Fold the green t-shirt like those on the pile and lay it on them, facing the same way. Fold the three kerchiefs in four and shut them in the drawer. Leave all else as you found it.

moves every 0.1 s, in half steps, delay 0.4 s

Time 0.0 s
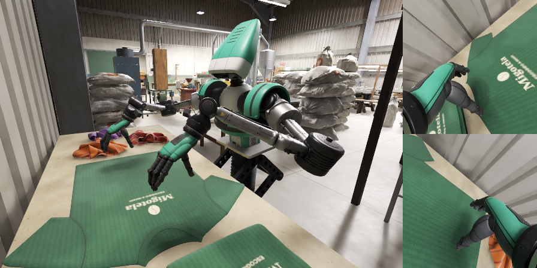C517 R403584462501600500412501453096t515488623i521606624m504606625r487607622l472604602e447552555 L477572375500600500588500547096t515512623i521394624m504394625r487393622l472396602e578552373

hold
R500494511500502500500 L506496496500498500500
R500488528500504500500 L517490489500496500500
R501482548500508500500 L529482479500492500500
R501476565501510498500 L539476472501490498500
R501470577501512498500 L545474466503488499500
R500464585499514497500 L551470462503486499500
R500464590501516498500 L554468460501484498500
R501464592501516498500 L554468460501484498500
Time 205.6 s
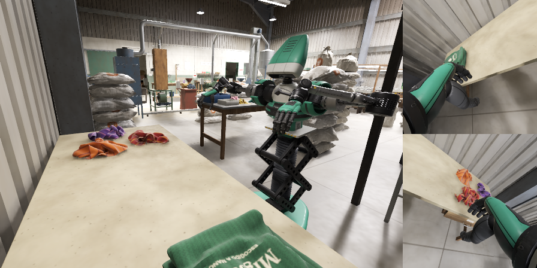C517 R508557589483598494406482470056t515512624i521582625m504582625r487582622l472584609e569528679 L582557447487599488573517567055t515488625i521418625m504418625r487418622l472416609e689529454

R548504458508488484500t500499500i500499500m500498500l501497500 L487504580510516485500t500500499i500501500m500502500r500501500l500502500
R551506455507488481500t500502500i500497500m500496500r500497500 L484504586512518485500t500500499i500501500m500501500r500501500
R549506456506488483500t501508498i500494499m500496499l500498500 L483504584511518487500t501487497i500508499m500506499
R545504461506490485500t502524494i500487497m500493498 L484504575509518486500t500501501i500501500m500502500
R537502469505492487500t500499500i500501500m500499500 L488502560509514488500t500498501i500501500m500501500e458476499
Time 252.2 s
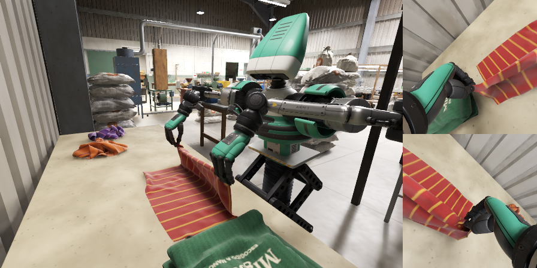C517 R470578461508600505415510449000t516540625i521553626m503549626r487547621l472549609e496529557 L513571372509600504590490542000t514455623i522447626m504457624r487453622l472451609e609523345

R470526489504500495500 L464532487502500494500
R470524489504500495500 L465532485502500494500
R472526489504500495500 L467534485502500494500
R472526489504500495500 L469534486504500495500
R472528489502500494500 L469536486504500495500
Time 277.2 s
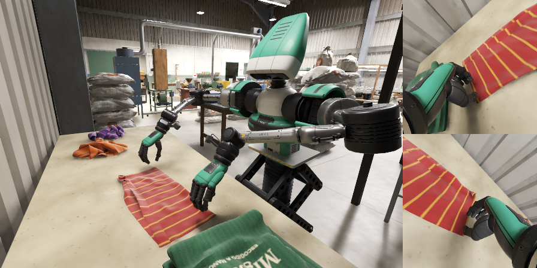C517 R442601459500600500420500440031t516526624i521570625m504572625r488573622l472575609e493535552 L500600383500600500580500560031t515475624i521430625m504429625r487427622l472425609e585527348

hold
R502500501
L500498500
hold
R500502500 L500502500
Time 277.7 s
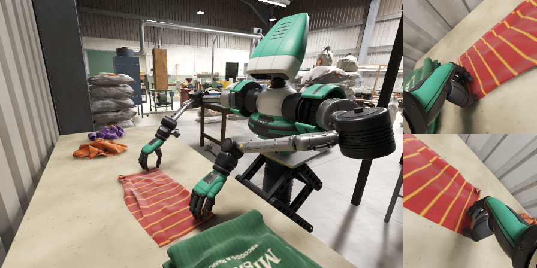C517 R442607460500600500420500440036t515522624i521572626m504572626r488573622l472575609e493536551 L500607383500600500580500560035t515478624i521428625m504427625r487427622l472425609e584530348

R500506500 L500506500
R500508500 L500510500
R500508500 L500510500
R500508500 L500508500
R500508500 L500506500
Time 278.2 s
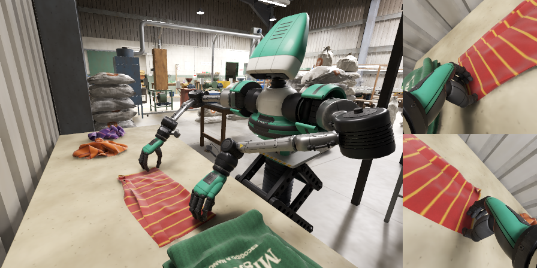C517 R442608460500600500420500440036t515521624i521572626m504572626r488573622l472575609e492537551 L500607383500600500580500560035t515478624i521428625m504427625r487427622l472425609e584530348

L502506501
Lt501500500
R500506500 Lm499500501
Ri500500499m500501500
Rt501500500 Lt501501501
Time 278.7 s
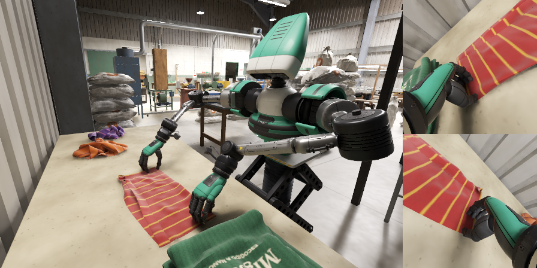C517 R442609459500600499420499440036t515521624i521572626m504572625r488573622l472575609e492537551 L500608383500600500580500560035t514478624i521428625m504427625r487427622l472425609e584531348

Rt501503500i500496500m500498500r500496500l500498500 Lt501498501i500501501m500502501r500504500l500502500
Rt500505500m500496500r500494500l500495500 Lt501496500i500504500m500505500r500506500l500504500
L501508498t501495500r500506500
Rt500505500i500495500m500496500r500494500l500495500 Lt501494500i500506500m500505500r500506500l500504500
Rt500504500i500495500m500496500r500494500l500495500 Lm500505500r500506500l500505500
Rt500504500i500494500m500496500r500494500l500495500 Lt500494500i500504500m500505500r500506500l500505500
Rt500505500i500494500m500496500r500494500l501494500 Lt500494500i500506500m500505500r500506500l500506500
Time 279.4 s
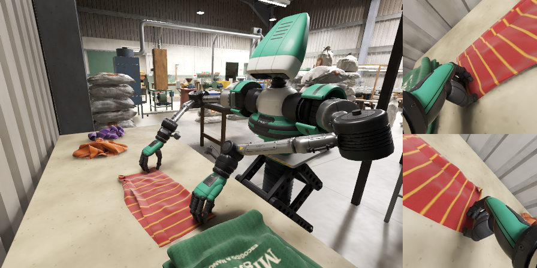C517 R442609459500600500420500440030t515524624i521569625m504569625r488568622l472571609e492537551 L500608383500600500580501560030t515477625i521431625m504431625r487432622l472428610e584531348

Rt501505500i500494500m500496500r500494500l501494500 Lt500493499m500505500r500506500l500506500
Rt501506500i500493500m500496501r500494500l500494500 Lt501493499i500505500m500505500r500506500l500506500
Rt501507499i500493499m500495500r500494499l500494500 Lt501493500i500506500m500505500r500506500l500506500
Rt500508499i500493499m500495500r500494499l500494500 Li500506500m500505500r500506499l500506500
Ri500493500m500494500r500494500l500494500 Lt500495500i500506500m500505500r500506499l500506500
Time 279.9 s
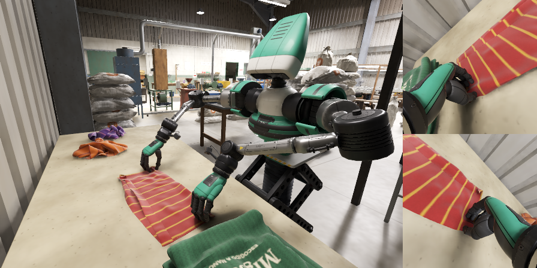C517 R442609459500600499420500440020t514528625i521561626m504563625r488559622l473563609e492537551 L500608383500600500580500560017t514471625i521438626m504439625r487441622l472436610e584531348

Rt500506500m500495500l500494500 L502508501t500493499i500507499m500505500r500506500l500506500
Rt500506500i500494499m500495500r500495500l500494500 Lt500493499i500507499m500505500l501506500
Rt500507500i500494498m500495500 Lt500493499i500505499m500505500l501505499
Rt501502499m500495500 Lt500498499i500502499m500506499
Rm500495500 Lt500496499i500504499m500502499
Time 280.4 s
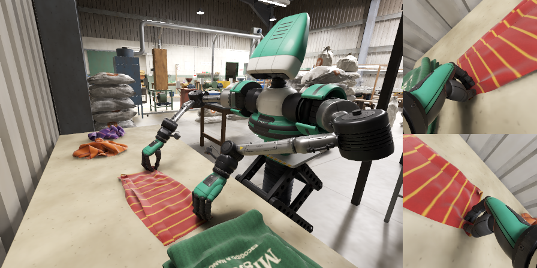C517 R442609459500600499420499440006t515533625i521553626m504556626r488550622l472553610e492537551 L499608383499600500580501560003t515464625i521445626m504446625r487450622l472446610e584531348

Rt501511497i499496499m500498499 Lt502481493i499511496m501504497
Rt503527491i498489496m500496497 Lt504467485i498519492m501507495
Rt505539482i498482491m501493495 Lt506458477i497524488m501511494
Rt506543477i498479489m501491494 Lt506459478
hold
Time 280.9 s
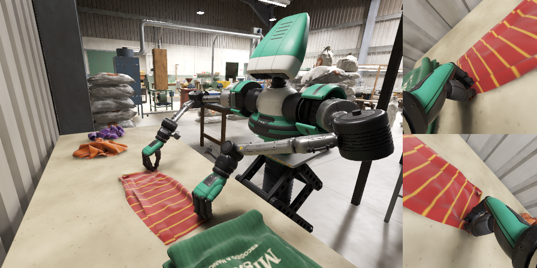C517 R442609459500600499420500440000t515534625i521549625m504549625r488547622l472549610e492537551 L499608383499600500580501560001t515464625i521447626m504449625r487453622l473451609e584531348

hold
hold
Rt506539478
hold
hold
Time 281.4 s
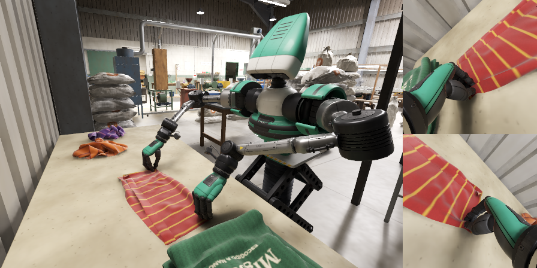C517 R442609459500600499420500440000t514539624i521551626m505552625r488547622l472549610e492537551 L500608383499600500580501560000t515462625i522448626m502448625r487453622l473451609e584531348

hold
hold
Rm500488495
hold
hold
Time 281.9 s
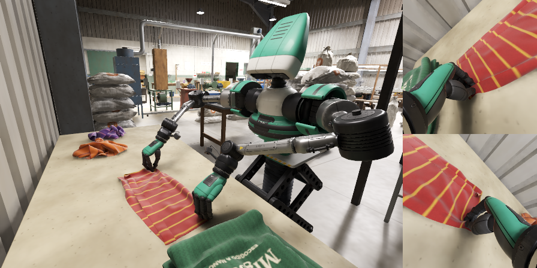C517 R442609459500600499420499440000t514541624i522551626m505552625r488547622l472549610e492537551 L500608383499600500580501560000t515462625i522448626m501448625r487453622l473451609e584531348

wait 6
R500498500 L501500498
R500490500 L499492497
R498480499 L497480497i497523489
R498470499 L498470499t506459478i497524489m504512494
R498464499 L500464500
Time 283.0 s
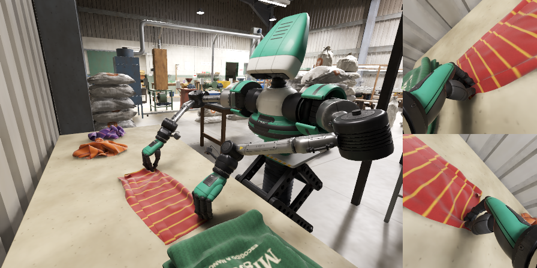C517 R442609460500600500420500440000t514540624i522550626m507551625r488547622l472549610e492537551 L500608383500600500580500560000t515462625i522448626m501448625r487453622l473451609e584531348

R498462499 L498462499m502513494e504480500
R496464499 L498464499i498524488e504478500
R498468499 L498468499
R500474500 L498474499
R499478497 L499480497
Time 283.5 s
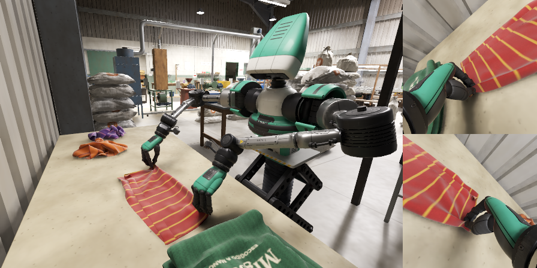C517 R441601459500600500420500440000t514540624i522550626m508551625r488547622l472549610e493535552 L499600382500600500580500560000t515462625i521448626m508448626r487453622l473451609e585528348

L501490498
R500498500 L500496500
hold
hold
hold
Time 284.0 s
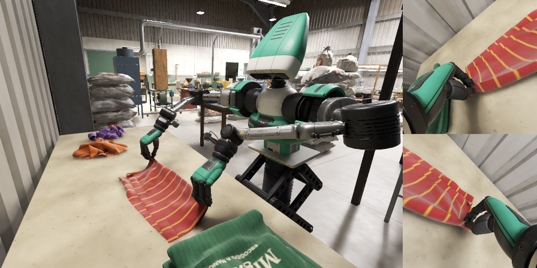C517 R441595459500600500420500440000t514540624i522550626m508551625r488547622l472549610e493533552 L499594382500600500580500560000t515461625i521448626m506448626r487453622l473451609e586525348

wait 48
R502506501
R503514503
R505524504
R505530504e500502500
R505532504
R505530504
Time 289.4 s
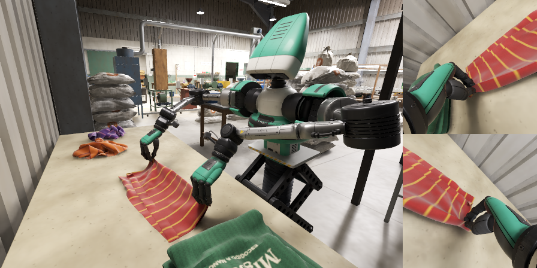C517 R441597459500600500420500440000t514540624i522550626m508551625r488547622l472549610e493534552 L498594382500600500580500560000t515461625i521448626m506448626r487453622l473451609e586525348

R505526504
R503518503
R501508503
hold
hold
